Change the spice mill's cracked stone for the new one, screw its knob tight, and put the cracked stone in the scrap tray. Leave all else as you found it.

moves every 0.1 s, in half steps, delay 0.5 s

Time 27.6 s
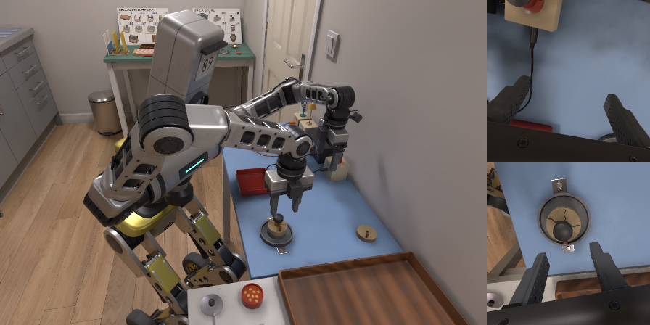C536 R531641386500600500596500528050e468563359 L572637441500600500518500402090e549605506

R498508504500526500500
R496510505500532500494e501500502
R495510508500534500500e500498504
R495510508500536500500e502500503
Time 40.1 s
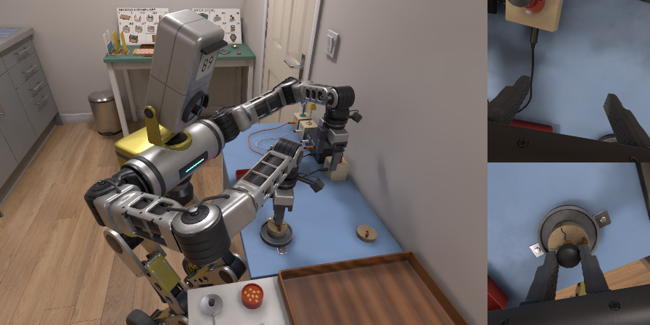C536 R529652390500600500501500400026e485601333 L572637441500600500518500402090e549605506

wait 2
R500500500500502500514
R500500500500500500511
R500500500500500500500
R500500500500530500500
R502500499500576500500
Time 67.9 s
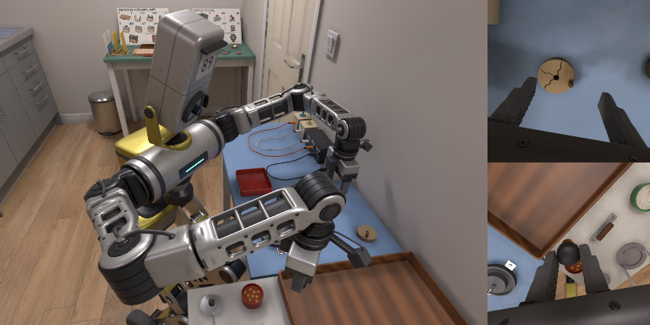C536 R530631330500600499458500409026e463597314 L578651421500600500518500402075e556603489

L523504453
L511502477
L505500492499500498505
hold
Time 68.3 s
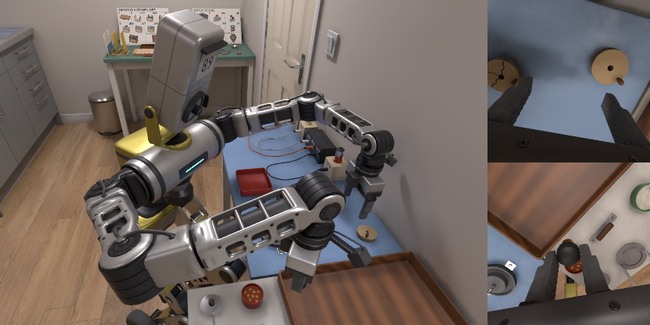C536 R530631330500600499458500409026e463597314 L587651401499600501518501402084e560602466

L500500500499500498497
hold
hold
hold
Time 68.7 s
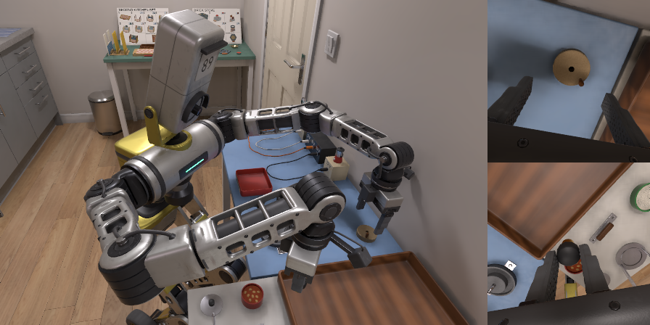C536 R530631330500600499458500409026e463597314 L592652390499600501518501402084e559604453

L508520502500500500496
L515540505500500500488
L515554505
L511556503500500500494
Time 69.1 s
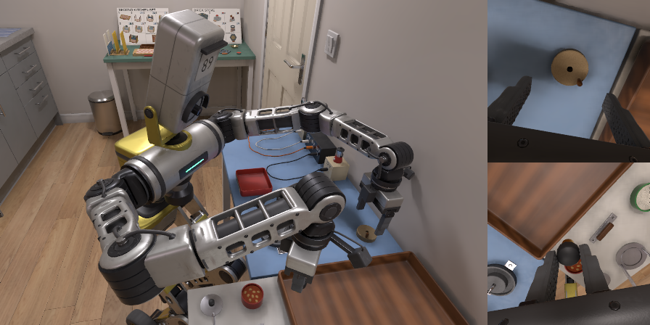C536 R530631330500600499458500409026e463597314 L593652389500600500518500402086e559603453

L506550501
L503540501
L500522500
hold
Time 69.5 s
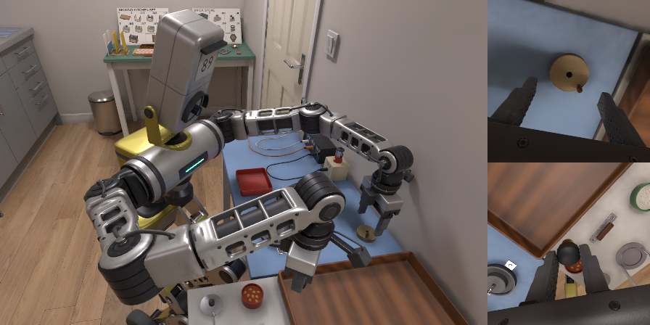C536 R530631330500600499458500409026e463597314 L594656390500600500518500402074e559606453

hold
L500498500500500500482
hold
hold
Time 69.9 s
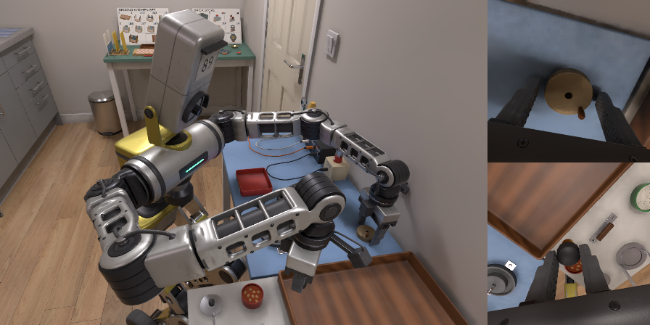C536 R530631330500600499458500409026e463597314 L596666390500600500518500402068e560611453

hold
hold
L500500500500500500493
L500500500500500500504
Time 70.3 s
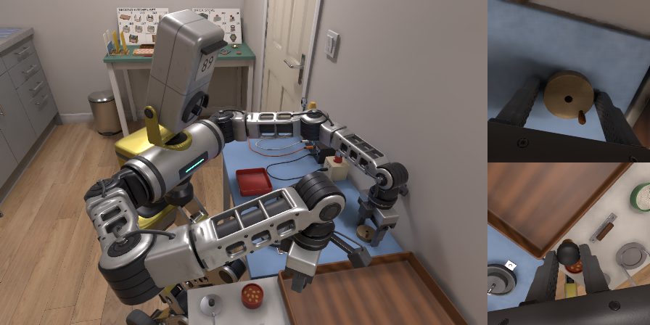C536 R530631330500600499458500409026e463597314 L596667390500600500518500402056e560611453

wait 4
L500476500
L496448500
L483422499e491458505
L462416500e491452512
L433436501e494458525
L407466501
L394488499
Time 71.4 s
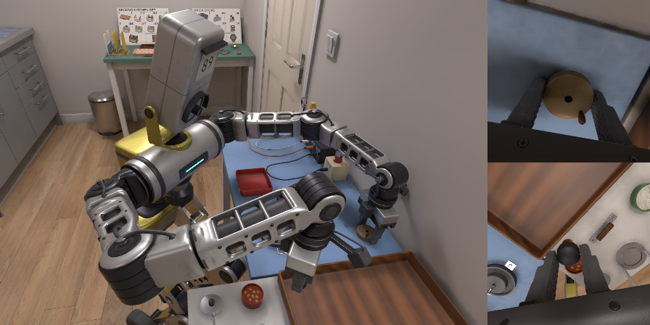C536 R530631330500600499458500409026e463597314 L596666390500600500518500402055e560610453

L390498500
L390502500
L390500500
L389500498
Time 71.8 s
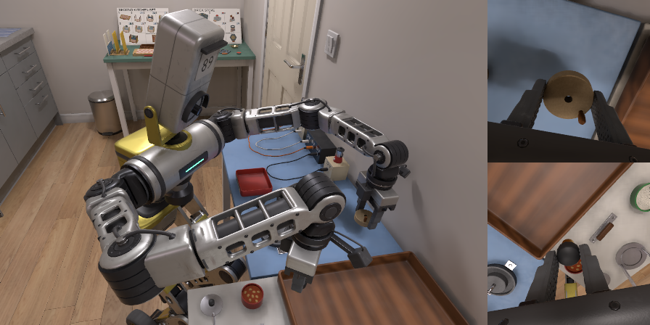C536 R530631330500600499458500409026e463597314 L587650390500600500518500402055e559601456

L389502498
L389502498e491480482
L396502498e489478478
L423510500e492488479
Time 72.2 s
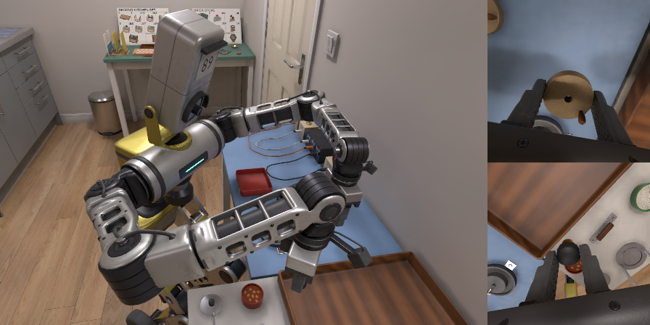C536 R530631330500600499458500409026e463597314 L564649390501600500518500402055e558598462

L453518500e498498485
L480514498
L494504499
hold
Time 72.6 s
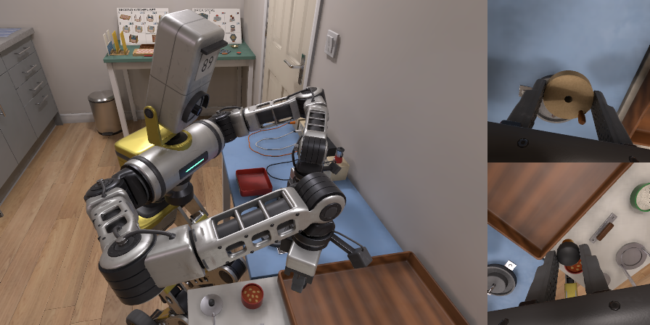C536 R530631330500600499458500409026e463597314 L541649390501600500518500402055e557595460

hold
L502508499
L502518499
L500522500
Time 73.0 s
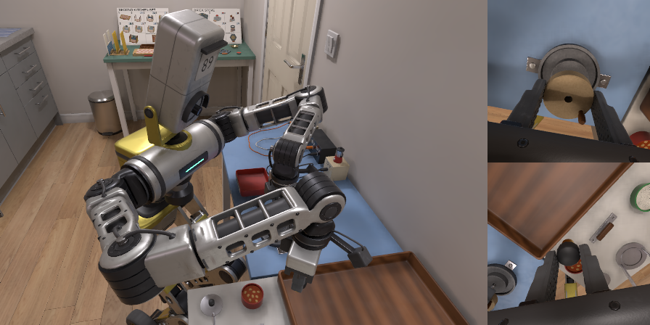C536 R530631330500600499458500409026e463597314 L529651390500600500518500402055e556593457

L500522500
L500522500
L500522500
L500520500
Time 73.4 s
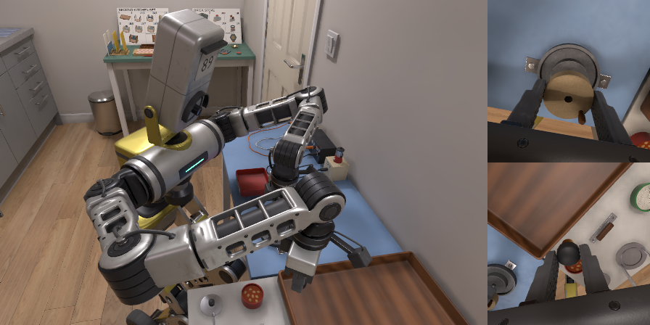C536 R530631330500600499458500409026e463597314 L529653390500600500518500402055e556594457

L500518500
L500510500
L500504500
hold
